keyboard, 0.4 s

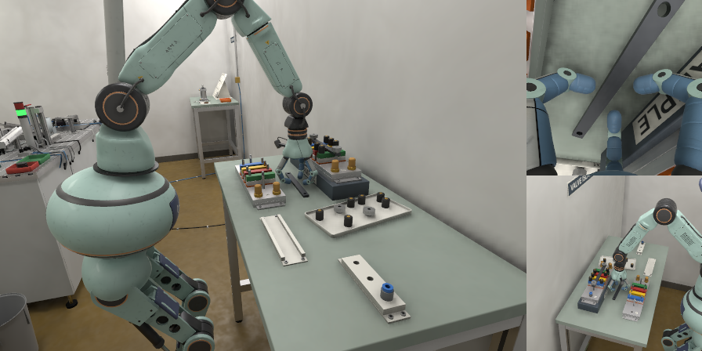R 97 383 941, 0 100 0, 98 0 20, 46, tips 0 -31 133, 27 16 132, -27 16 132. Base. Camera 390, -2 35 94, 100 4 0

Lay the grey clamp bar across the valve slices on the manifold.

> d1 f9 s3
